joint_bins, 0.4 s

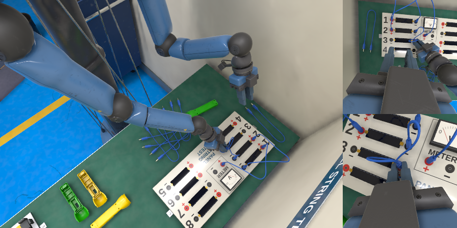R joints -35 21 48 -21 -32 30, 588 83 54, 62 20 -76, 31 -95 0, 11. L joints 4 8 116 12 -97 -19, 555 208 298, 47 -16 -87, -32 -95 0, 27. Torso joints 831. Base. Camera 561 -290 1011, -26 35 -90, 82 58 -1

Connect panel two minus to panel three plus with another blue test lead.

129 127 130 134 127 121 59 128 128 129 128 128 128 74 128 128 128 128
